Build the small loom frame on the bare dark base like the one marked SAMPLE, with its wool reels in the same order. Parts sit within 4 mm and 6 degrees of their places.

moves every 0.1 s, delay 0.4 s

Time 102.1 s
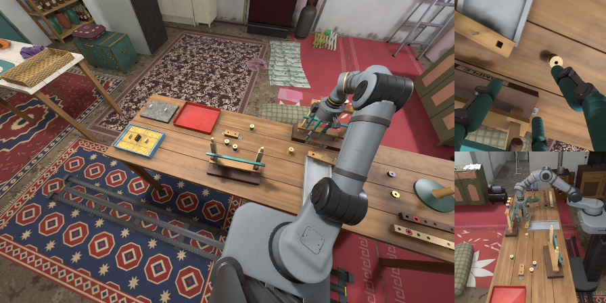C559 R613666383499600499431499427074e594564336

R543524480500492500500
R540524482500491499500
R537524483500490499500
R527521487500491499500
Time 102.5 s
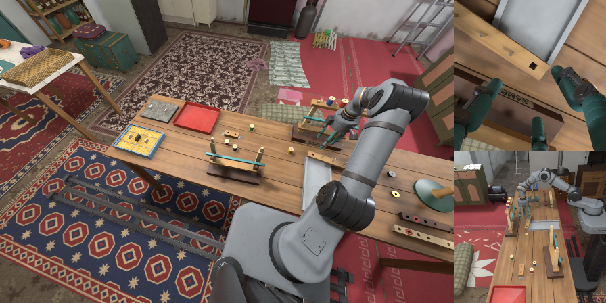C559 R632675374499600499440499420074e607569332

R518517492501492499500
R508510497501495499500
hold
hold
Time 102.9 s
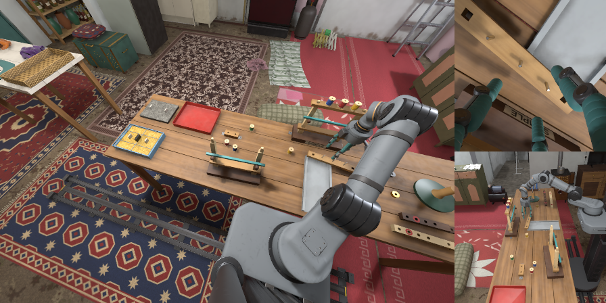C559 R650685366499600499452499413074e620579329

hold
R500509500
R499519500
R499525500
